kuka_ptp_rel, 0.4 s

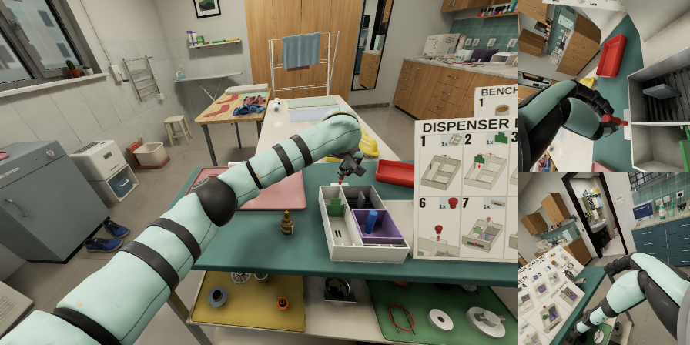R joints -33 54 100 141 -118 86 -105, 297 -469 292, 84 39 -38, 42 -91 -1, 81, tips 13 -10 103, 18 89 104, 3 90 105. L joints 93 28 -48 63 73 -87 38, 715 40 101, 17 22 -96, -85 53 -3, 13, tips 13 -26 104, 20 -49 105, 5 -55 105. Torso joints 156. Base. Head 25 21. Camera 208 38 437, 73 40 -55, 42 -90 -11

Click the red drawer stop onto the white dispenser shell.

L: PTP_REL {A1 -0.39, A2 -0.30, A3 0.33, A4 -0.96, A5 0.95, A6 0.08, A7 -0.61}
L: GRIP(0.2)
